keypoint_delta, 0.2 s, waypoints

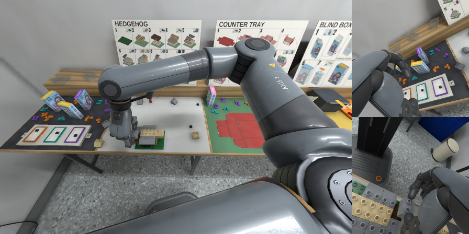R -169 402 241, 0 96 27, -20 26 -94, 14, tips 17 25 108, 26 66 109, 6 44 66, -13 42 58. L -459 190 167, 1 100 1, 26 1 -97, 22, tips 18 -20 107, 26 -73 109, 6 -44 75, -13 -40 67. Head -14 51. Camera 494, 0 77 63, 100 0 0

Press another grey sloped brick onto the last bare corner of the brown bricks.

R500500500497504487503497513t501512495i499488494m500501499r500500500 L500500500501500495499500504t500500500i500501500m500500500r500500500
